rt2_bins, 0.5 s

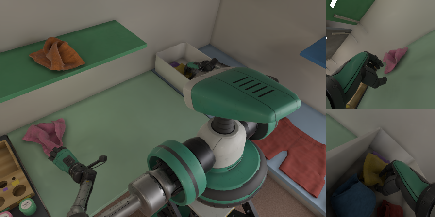R 610 -470 44, 21 1 -98, 98 -1 21, 15, tips 15 26 125, 15 68 125, 6 43 74, -10 40 66, -21 39 60. L 510 406 58, 63 10 -77, -75 -15 -64, 34, tips 14 -23 124, 21 -71 125, 4 -72 125, -13 -72 122, -28 -74 109. Base. Camera -160 515 1015, 48 -50 -72, -65 -76 9

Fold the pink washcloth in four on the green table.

0 127 128 137 128 128 128 188 128 124 128 128 131 128 128 128 128 128 128 128 128 128 128 128 128 128 128 128 128 166 128 128 128 128 128 128 128 128 128 128 128 128 128 128 128 128 128 128
